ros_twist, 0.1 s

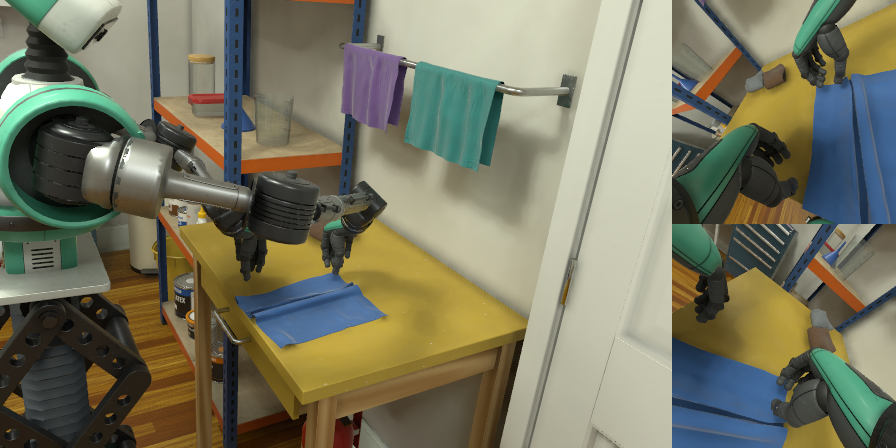R 557 -24 918, -1 1 -100, 12 99 1, 20, tips 15 29 125, 21 64 125, 4 64 125, -13 65 122, -28 67 109. L 377 15 918, 1 0 -100, -74 -68 -1, 28, tips 15 -26 124, 21 -69 125, 4 -69 125, -12 -69 122, -28 -71 109. Base. Camera -59 -1067 1515, 47 80 -38, 87 -48 7

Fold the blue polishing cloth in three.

right_twist: {linear: {x: 0.029, y: 0.065, z: -0.035}, angular: {x: 0.04, y: 0.02, z: -0.05}}
right_gripper: {position: 0.020}
right_thumb: {thumb_x: 0.000, thumb_y: 0.000, thumb_z: 0.000}
right_index: {index_x: 0.000, index_y: 0.000, index_z: 0.000}
right_middle: {middle_x: 0.000, middle_y: 0.000, middle_z: 0.000}
right_ring: {ring_x: 0.000, ring_y: 0.000, ring_z: 0.000}
right_little: {little_x: 0.000, little_y: 0.000, little_z: 0.000}
left_twist: {linear: {x: -0.023, y: -0.059, z: -0.046}, angular: {x: -0.06, y: -0.03, z: 0.61}}
left_gripper: {position: 0.028}
left_thumb: {thumb_x: 0.000, thumb_y: 0.000, thumb_z: 0.000}
left_index: {index_x: 0.000, index_y: 0.000, index_z: 0.000}
left_middle: {middle_x: 0.000, middle_y: 0.000, middle_z: 0.000}
left_ring: {ring_x: 0.000, ring_y: 0.000, ring_z: 0.000}
left_little: {little_x: 0.000, little_y: 0.000, little_z: 0.000}
cmd_vel: {linear: {x: 0.000, y: 0.000}, angular: {z: 0.00}}
